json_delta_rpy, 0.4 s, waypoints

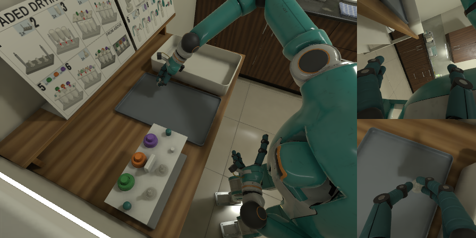R 484 -497 56, 53 -4 -85, -6 -100 1, 11, tips 0 -16 145, 12 7 147, -12 17 146. L 159 -140 45, -31 -94 -12, -40 1 92, 126, tips 0 75 145, 12 -74 147, -12 -74 147. Base. Camera 472 116 630, -8 -56 -82, -100 8 4

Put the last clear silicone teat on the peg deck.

{"right": {"position": {"x": -5.9, "y": 71.3, "z": 68.6}, "rotation": {"roll": -0.7, "pitch": 0.5, "yaw": 11.4}, "grip": 0.00, "thumb": {"thumb_x": 0.0, "thumb_y": 4.0, "thumb_z": -1.0}, "index": {"index_x": 0.0, "index_y": -2.6, "index_z": -1.0}, "middle": {"middle_x": 0.0, "middle_y": -2.3, "middle_z": -0.7}}, "left": {"position": {"x": -0.1, "y": 0.2, "z": 0.1}}}
